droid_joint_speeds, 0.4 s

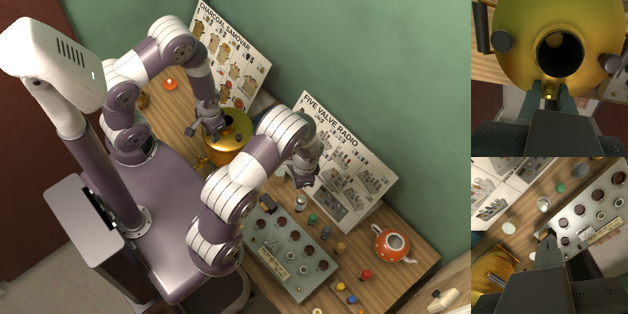R joints -8 21 39 99 1 22 37, 398 -140 259, -1 0 -100, -50 -87 0, 1. L joints -4 6 56 111 0 7 5, 306 172 239, 1 0 -100, 1 -100 0, 27. Torso joints 880. Base. Camera -80 -465 1483, 28 37 -88, 78 -62 -2

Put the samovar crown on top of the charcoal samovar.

[0.00, 0.00, 0.00, 0.00, 0.00, 0.00, 0.00, 0.94, 0.01, -0.02, -0.01, 0.01, 0.00, 0.02, -0.01, 0.68, 0.000, 0.000, 0.000, 0.000]
